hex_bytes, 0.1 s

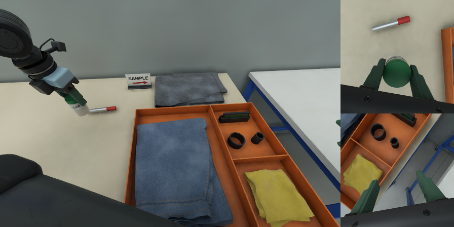R 427 272 180, -33 91 26, 61 0 79, 70. L -310 295 325, 5 98 17, 94 1 -33, 44. Base. Head 16 48. Camera 456, 0 74 67, 100 0 0

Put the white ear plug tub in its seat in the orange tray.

8008008008008008005D48418F38037FE7FB849A63800800800800800
